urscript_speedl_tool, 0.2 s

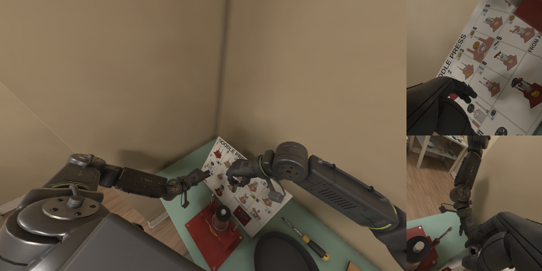R 112 440 217, 1 100 0, -89 1 45, 10, tips 12 27 104, 20 49 106, 4 49 105, -9 35 47, -18 35 43. L -5 654 345, 22 87 45, -81 42 -41, 69, tips 13 2 105, 20 -80 106, 5 -80 105, -8 -34 55, -18 -33 50. Base. Camera 800, 0 70 71, 100 0 0

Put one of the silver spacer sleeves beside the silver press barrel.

speedl(in_tool([0.078, 0.170, -0.064, 0.01, 0.00, -0.20]), a=5) # right
rq_move(255) # right
set_thumb([0.000, 0.000, 0.000]) # right
set_index([0.000, 0.000, 0.000]) # right
set_middle([0.000, 0.000, 0.000]) # right
set_ring([0.000, 0.000, 0.000]) # right
set_little([0.000, 0.000, 0.000]) # right
speedl(in_tool([-0.001, 0.001, 0.000, 0.00, 0.00, 0.00]), a=5) # left
rq_move(35) # left
set_thumb([0.000, 0.000, 0.000]) # left
set_index([0.000, 0.000, 0.000]) # left
set_middle([0.000, 0.000, 0.000]) # left
set_ring([0.000, 0.000, 0.000]) # left
set_little([0.000, 0.000, 0.000]) # left
set_base([0.000, 0.000, 0.00])
